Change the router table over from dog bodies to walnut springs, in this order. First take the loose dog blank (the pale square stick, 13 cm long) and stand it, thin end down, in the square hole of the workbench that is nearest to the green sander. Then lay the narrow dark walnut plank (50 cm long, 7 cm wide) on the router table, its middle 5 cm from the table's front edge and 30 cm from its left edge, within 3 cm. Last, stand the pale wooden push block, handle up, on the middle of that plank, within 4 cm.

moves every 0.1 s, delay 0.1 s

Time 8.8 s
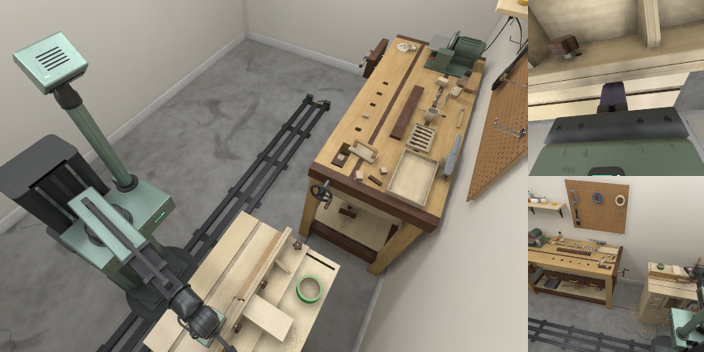C554 R458766282500600500447501415000e439717298

hold
R500502500
R500509500e501509500
R500516500e501516500
R500518500e501518500
R500514500e501514500
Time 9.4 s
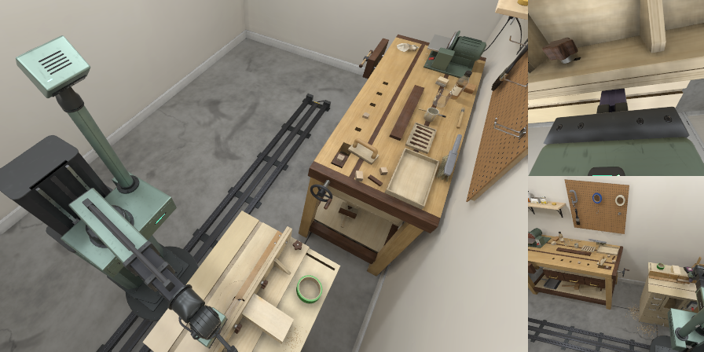C554 R458770282500600500447500415000e439722298

hold
R500501500
hold
hold
hold
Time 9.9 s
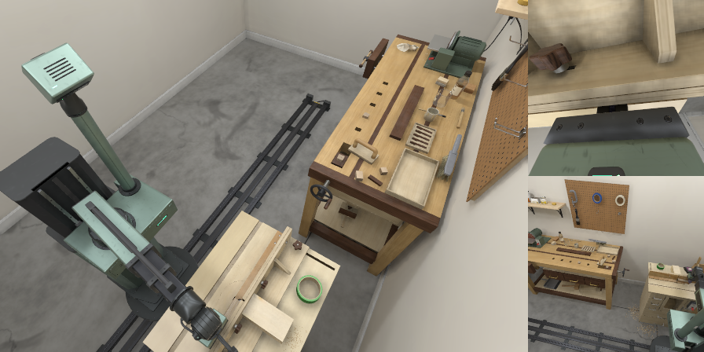C554 R458773282500600500447501415000e439724298

R500501500
hold
R500501500
hold
hold
R498501502500503501500
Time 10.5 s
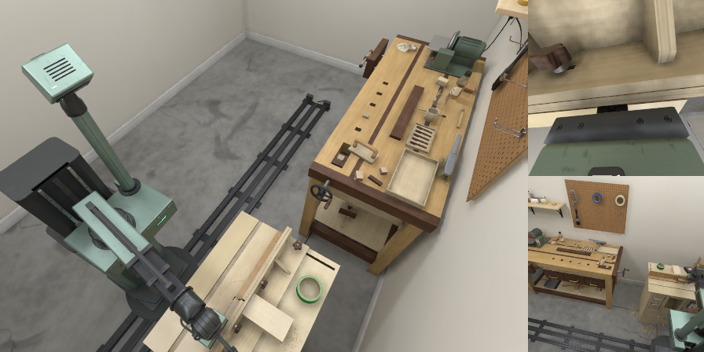C554 R458773282501600501447501415000e439724298

R496501505500506501500
R492501508499510501500
R490501511499514501500
R489501514500516501500
R489501515500516501500
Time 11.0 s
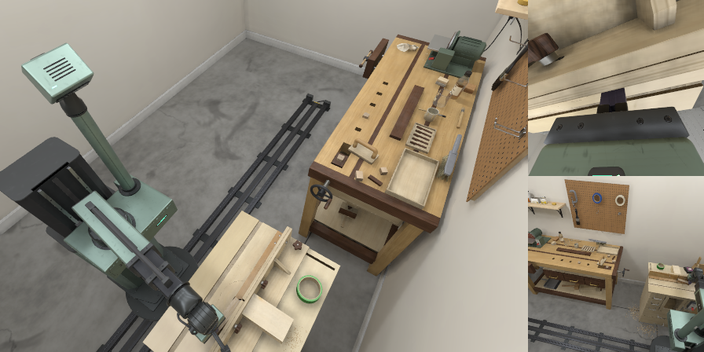C554 R454773287500600500431500428000e435724303

R489501516500516501500
R490501516501515500500
R493501514503513498500
R495501511506509494500
R496499507510505488500
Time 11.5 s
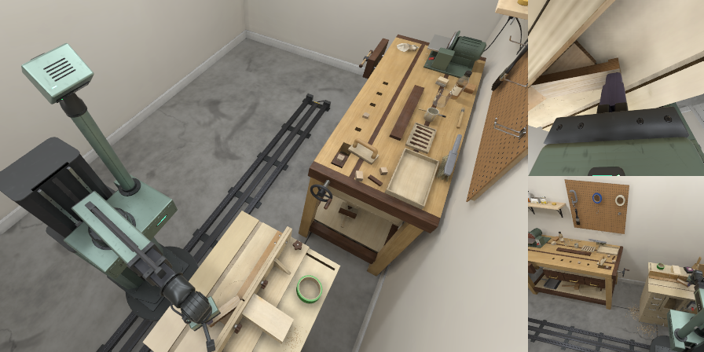C554 R450773294506600502415507448000e428724309

R498495503513503484540
R499492502514505485540
R498490504515510488540
R498490507517517494540
R498491508518522500540
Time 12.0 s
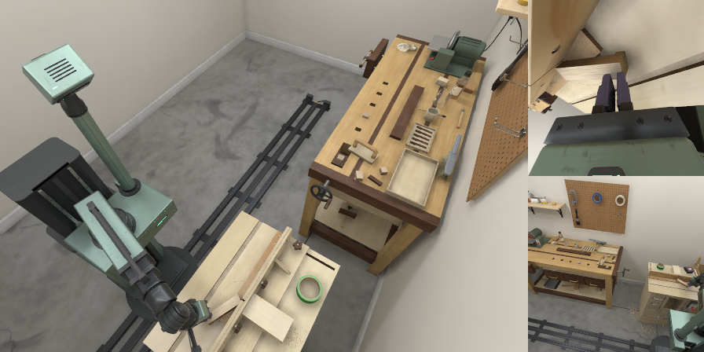C554 R449769297532592524413539469022e416724303

R500491508519524502536
R501491507520524502500
R502490505520524503500
R503489504520525503500
R504488502519525502500
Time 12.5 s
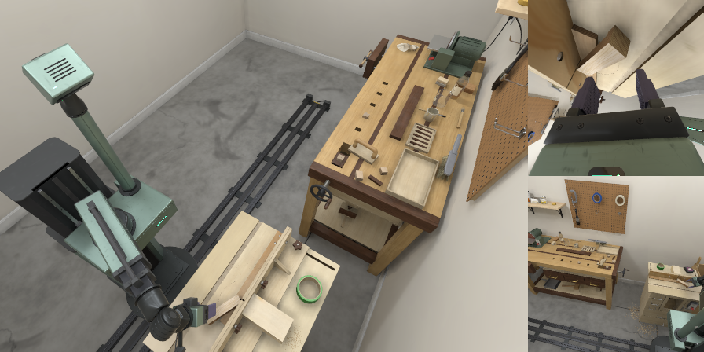C554 R450764300544581539410535526058e412724300

R505489499519524502500
R506488497520524502500
R506488495520525502500
R506489493519524502500
R506489492518522502500
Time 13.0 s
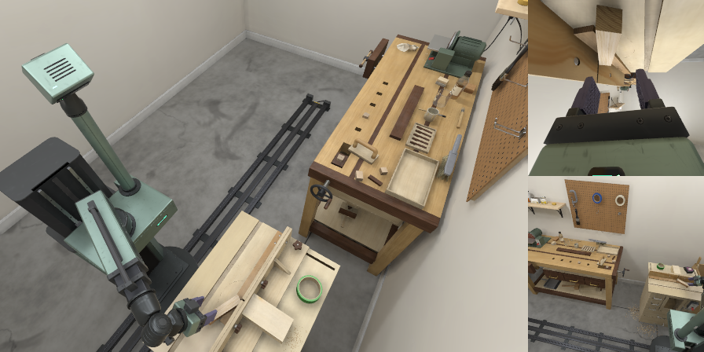C554 R453757298560568542433513573058e409724297

R505491492514518502500
R503494494509512501500
R501497497504506500500
hold
hold
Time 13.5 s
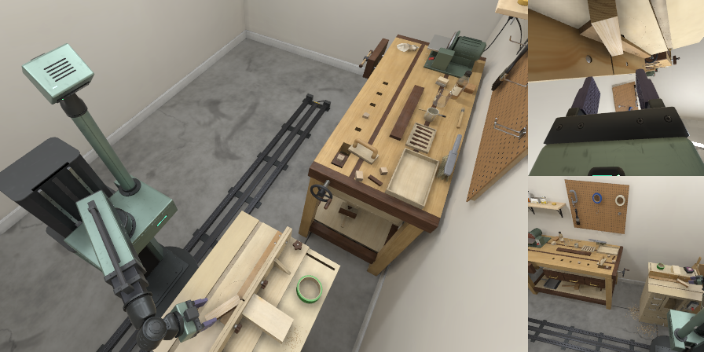C554 R454755295567562540449500586058e407724296

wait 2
R500501500
R500505500e501505500
R500512500e500513499
R500520500e501519500
R500526500e502522500
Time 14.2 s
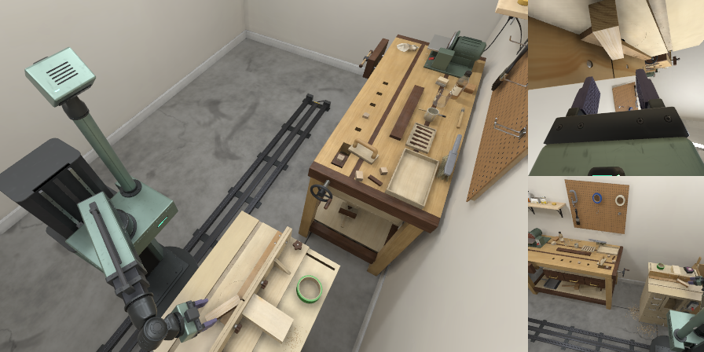C554 R454761295567563540449500586058e407729296

R500528500e502522500
R500527500501500499500e502522500
R500526500e501522500
R500525500e501522500
R500521500e499522499
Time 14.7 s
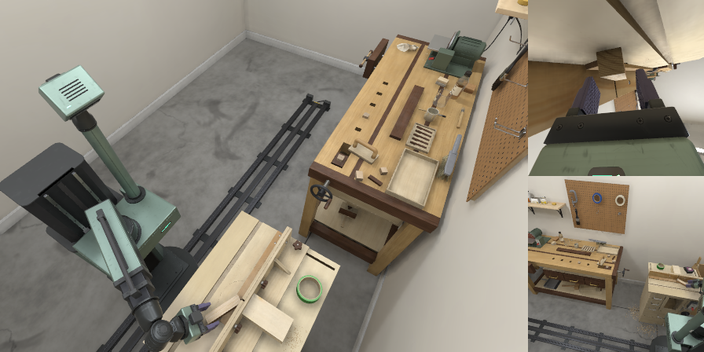C554 R454773295566564539449500586058e407742296

R500513500e499516499
hold
hold
hold
hold
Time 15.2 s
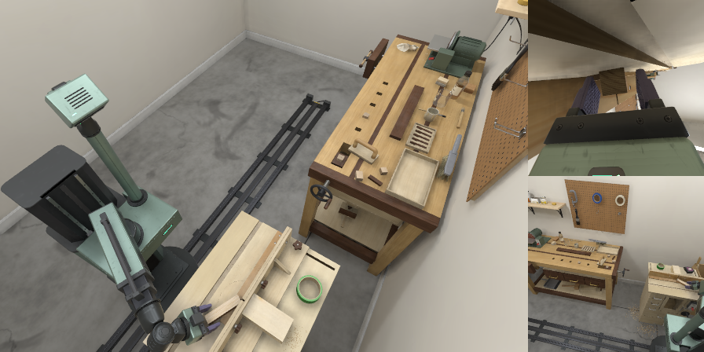C554 R454776295567562540449500586058e407746296

R500500500500499500460
R501500500500499500460
R501500500500500500460
hold
R500500500500500500460
R500500500500500500460
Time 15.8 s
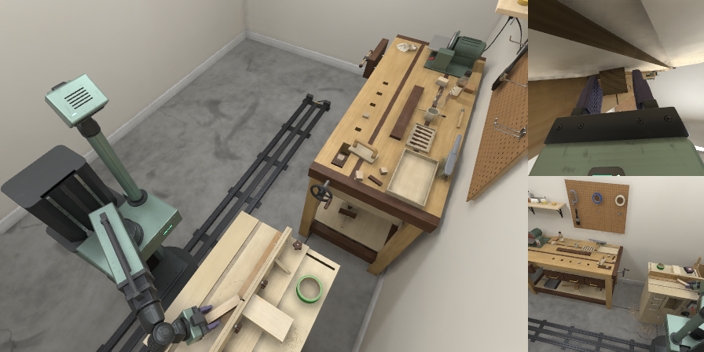C554 R454776295567562540448500586034e407746296

hold
hold
hold
R500498500
R500494500e500494499
R500488500e500488499
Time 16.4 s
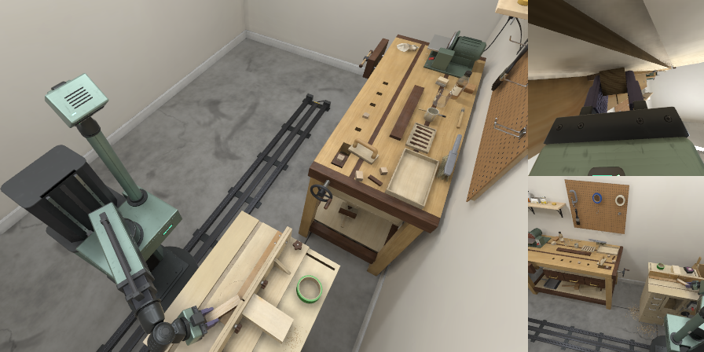C554 R454774295567562540448500586031e407745296

R500482500e500483499
R500477500e499479499
R500473500e499478499
R500472500e498478499
R500472500e499478499
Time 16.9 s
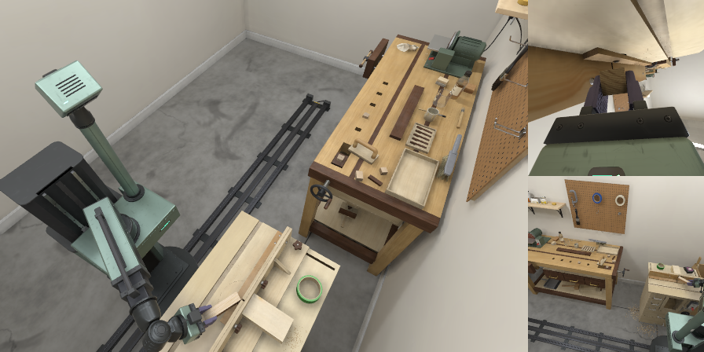C554 R454763295568561541448500586031e407733296

R500474500e499478499
R500474500e500478499
R500475500e500478499
R500474500e500478499
R500473500e500478499
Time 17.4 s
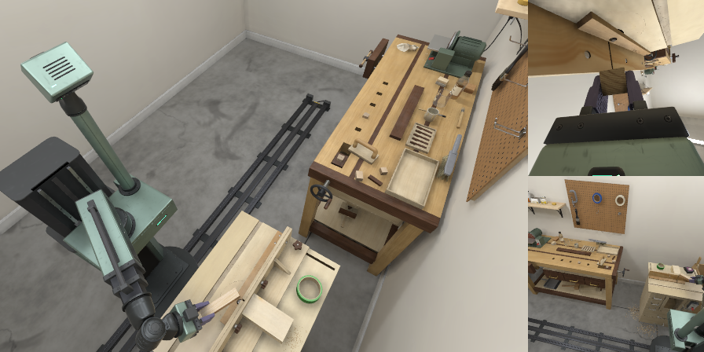C554 R454750295568561541448500586031e407721296

R500474500e500478499
R500475500e500478500
R500475500e500478499
R500474500e500478499
R500477500e500478500
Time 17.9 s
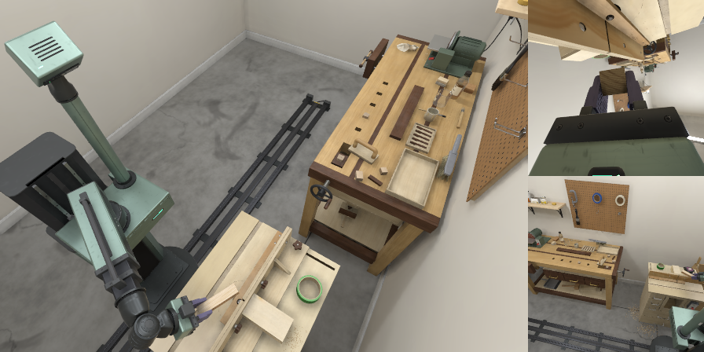C554 R454738295568561541448500586031e407708296

R500482500e502480500
R500490500e501488500
R500497500
hold
hold
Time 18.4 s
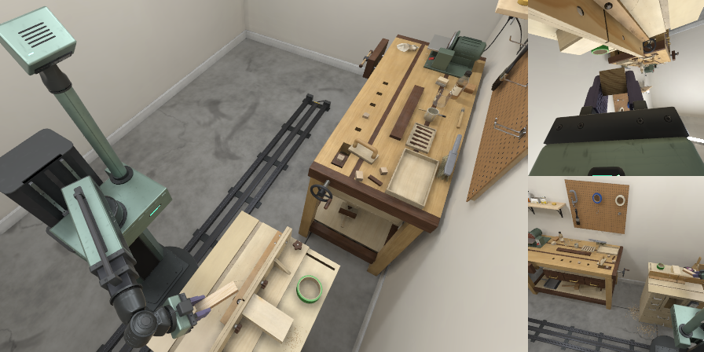C554 R454733295567562540448500586031e407703296

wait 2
B500503500
B500509500
B500515500
B500520500
B500525500
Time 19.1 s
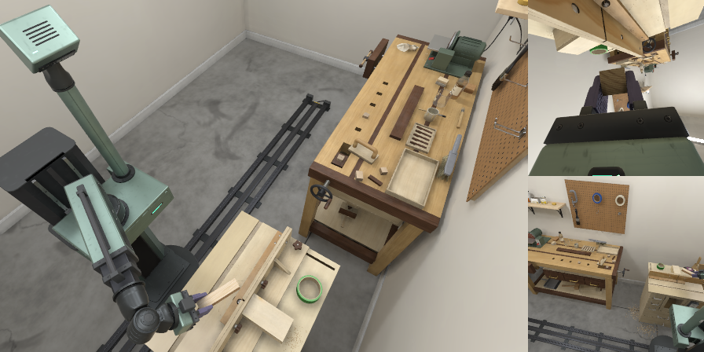C554 R457733299567562540448500586031e410703301

B500531500
B500536500
B501540500
B501544500
B500548500
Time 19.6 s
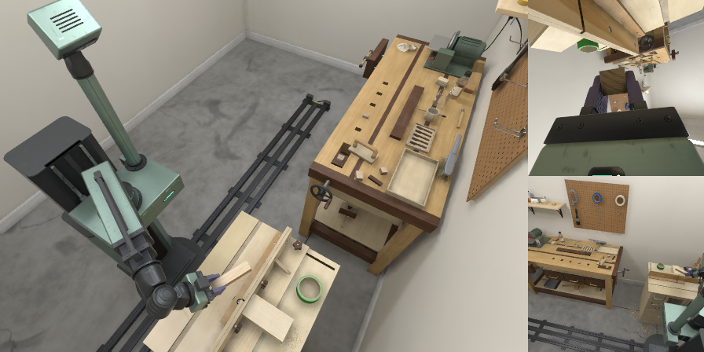C554 R467733315567562540449500586031e421703318

B500552500
B500555500
B500559500
B500563500
B500565500
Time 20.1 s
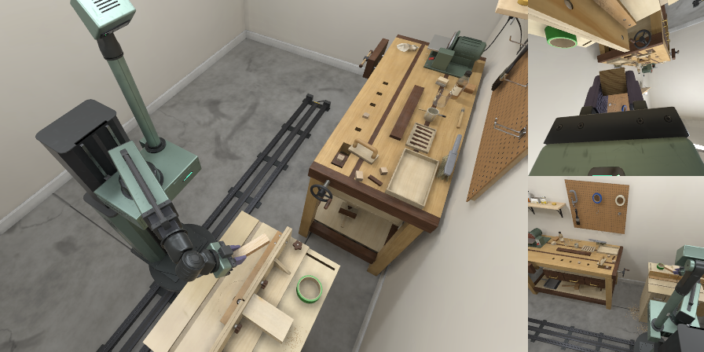C554 R485733344567562540448500586031e438703345

B501567500
B501569500
B500571500
B500572500
B500573500
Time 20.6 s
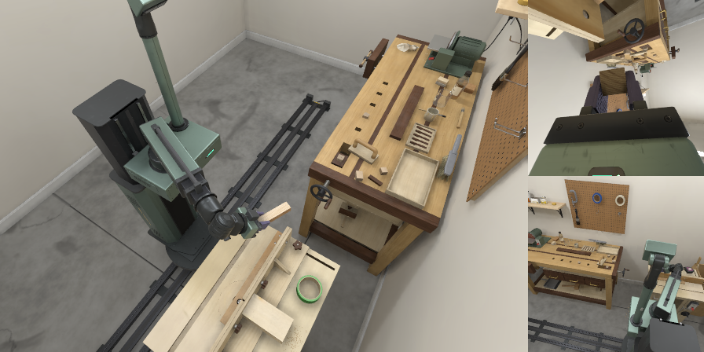C554 R503733373567562540448500586031e458703377

B500574500
B500574500
B500573500
B501572500
B501571500
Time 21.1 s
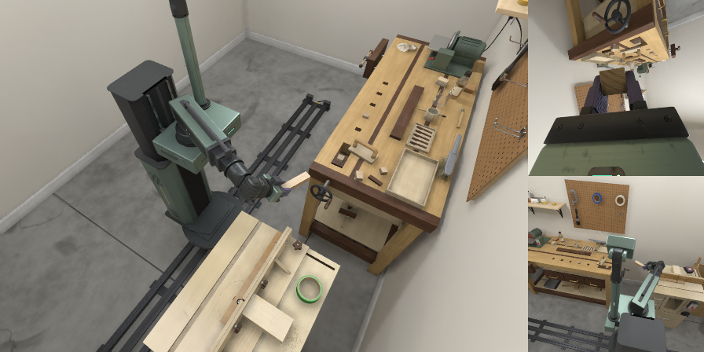C554 R525733407567562540449500586031e480703411

B500569500
B500568500
B500566500
B500563500
B500560501
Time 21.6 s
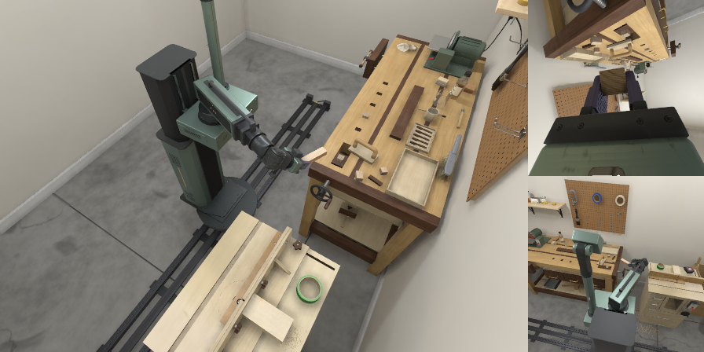C554 R545733439567562540448500586031e499703443

B500556500
B501553500
B501549500
B500545500
B500540500
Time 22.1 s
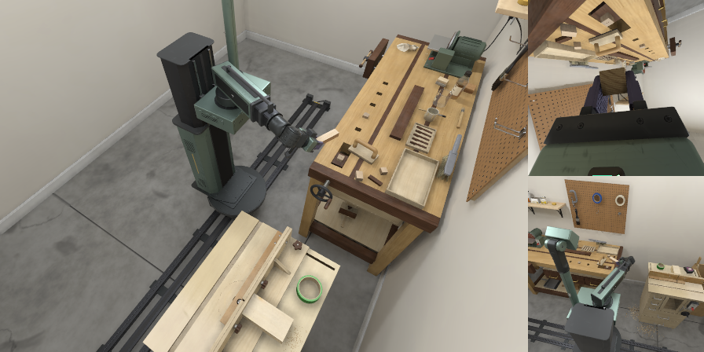C554 R561733464567562540448500586031e515703467

B500535500
B500531500
B500526500
B500521500
B500515500
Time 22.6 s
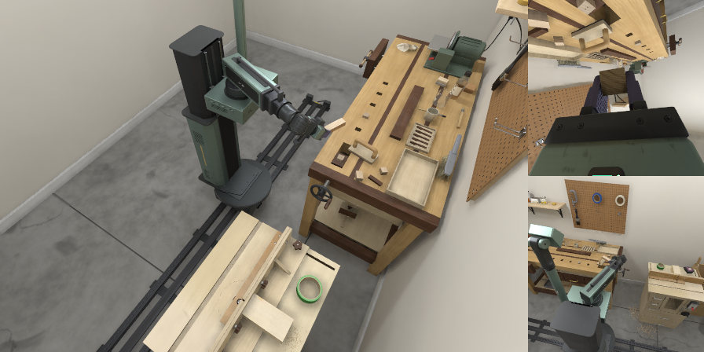C554 R570733479567562540448500586031e523703480

B500510500
B500505500
B500503500
B500505500
B500511500
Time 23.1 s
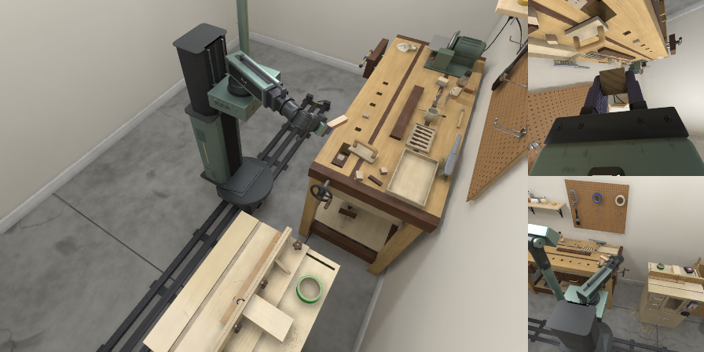C554 R572733482567562540448500586031e525703483

B500518500
B500523500
B500528500
B500533500
B501537500
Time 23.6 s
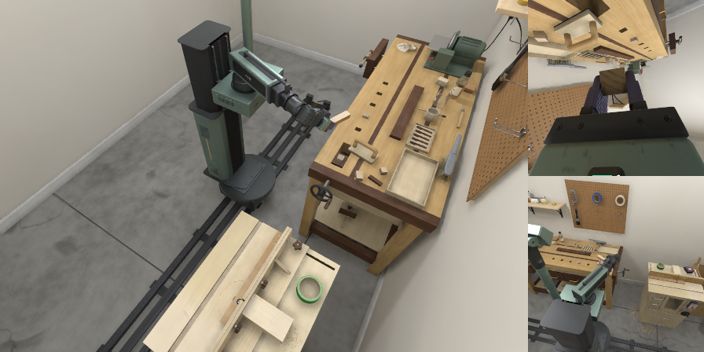C554 R579733494567562540448500586031e532703495

B501541500
B500546500
B500551500
B500554500
B500557500
